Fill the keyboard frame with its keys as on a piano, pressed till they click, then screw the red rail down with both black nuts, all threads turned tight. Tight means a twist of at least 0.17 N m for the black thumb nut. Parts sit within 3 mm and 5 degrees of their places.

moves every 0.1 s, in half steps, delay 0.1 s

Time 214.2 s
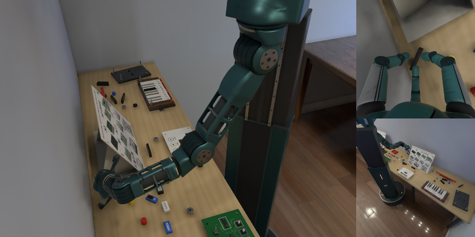C534 R429717448476585547571548449031t500476653i520512652m479512653e514658438

R490500522
R495500511
hold
hold
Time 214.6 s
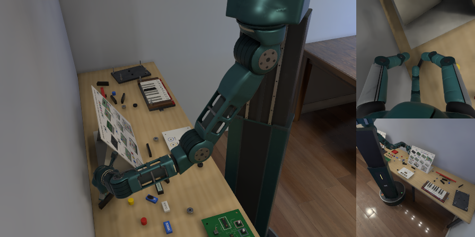C534 R427717452476585547571549449031t500476653i520512652m479512653e513658440

R497508503503502503500
R496516507505504505500
R496518505
R499518504501502502500
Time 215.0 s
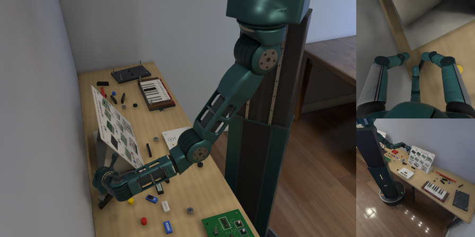C534 R427719453475583549569551449031t500476653i520512652m479512653e511657439

R499514502
R500512500
R501508496
R502504492
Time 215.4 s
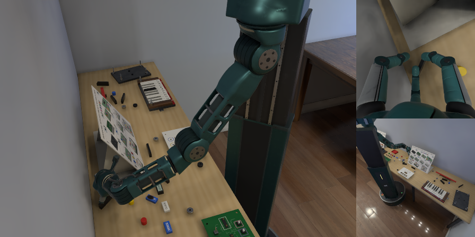C534 R427722454475583550568552448030t500476653i520512652m480511652e509655438

R506502485
R510502478501500498500
R512502472499500498500m497502501
R512502470
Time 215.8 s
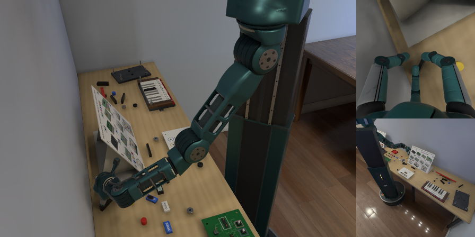C534 R428722450475583550568552448029t500476653i520512652m482510652e509655437

R513502468m496502502
R515502469m495503502
R512500470
R511502476499500498500m494503502
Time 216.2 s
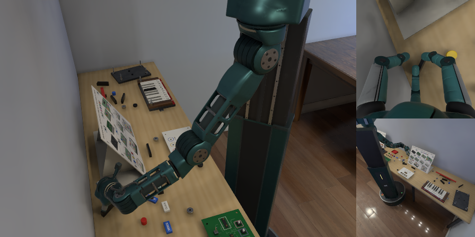C534 R431722443475583549568551448029t500476653i520512652m482510652e510655434

R507502481
R505500489m494503502
R504492495500500500500m494504502
R502482499
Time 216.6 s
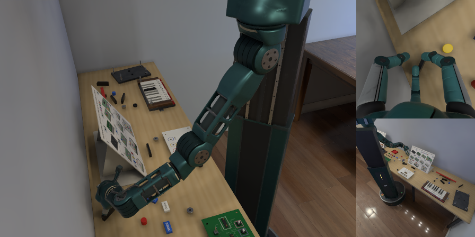C534 R432722440476584549569550448030t500476653i520512652m480512652e510654432

R499480502498498499500
R499484502496498499500m502499500
R503488503495498496500m503498499
R503488503491498495500m504498499
